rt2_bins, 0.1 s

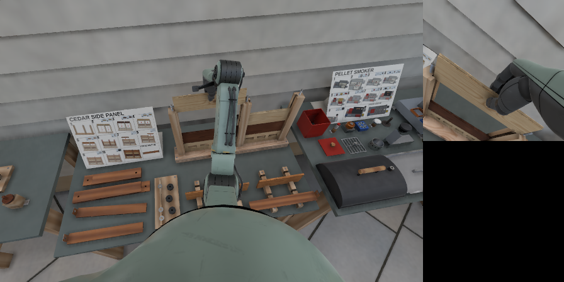R 735 137 1114, 11 7 -99, 91 39 13, 4, tips 19 43 148, 27 66 150, 5 66 150, -16 65 145. Base. Head 10 55. Camera 102 13 1695, 57 11 -82, 18 -98 0

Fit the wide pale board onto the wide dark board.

0 128 128 125 128 128 128 255 128 128 128 128 128 128 128 128 128 128 128 128 128 128 128 128 128
